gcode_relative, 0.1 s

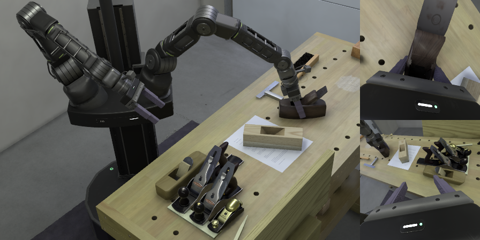R 389 180 210, 19 71 -68, 97 -25 0, 84. L 223 763 27, 3 34 -94, 99 -11 0, 69. Camera 1860 283 1349, -78 -1 -63, 5 100 -8

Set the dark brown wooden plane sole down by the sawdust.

T2 G91 G1 X0.3 Y0.0 Z-2.4 A-0.1 B0.1 C-0.2 S92.4
